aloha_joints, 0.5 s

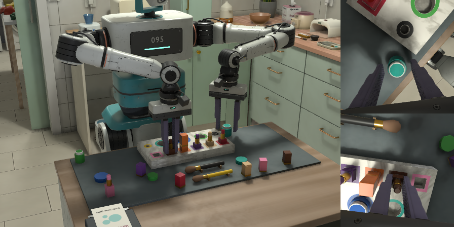R joints 102 22 -109 98 -80 75 -107, 444 -72 52, 0 0 -100, -1 -100 0, 21. L joints 93 54 -99 130 86 -83 31, 340 194 41, 0 0 -100, -71 -70 0, 55. Torso joints 305. Base. Camera 1631 -549 698, -86 35 -38, 38 93 -1
[1.615, 0.935, -1.735, 2.265, 1.505, -1.455, 0.541, 0.43, 1.789, 0.391, -1.902, 1.711, -1.396, 1.306, -1.868, 0.16, 0.305, 0.000, 0.000, 0.000]

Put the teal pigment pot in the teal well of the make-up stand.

[1.615, 0.935, -1.735, 2.265, 1.506, -1.456, 0.541, 0.24, 1.787, 0.390, -1.903, 1.710, -1.397, 1.305, -1.868, 0.28, 0.305, 0.000, 0.000, 0.000]
